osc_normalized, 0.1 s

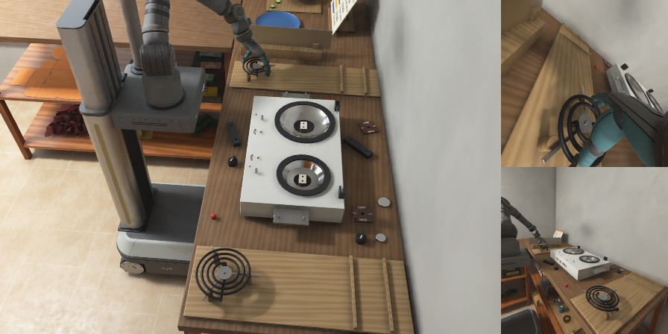R 361 265 53, -5 3 -100, 83 -55 -6, 81, tips -2 -13 100, 18 102 98, 3 95 103. Base. Camera 481 -1247 1140, -6 67 -74, 100 9 0

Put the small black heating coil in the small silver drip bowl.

[-0.002, 0.000, 0.006, 0.000, 0.000, 0.000, -1.00, 0.000, 0.000, 0.000, 0.000, 0.000, 0.000, 0.000, 0.000, 0.000, 0.000, 0.000, 0.000]
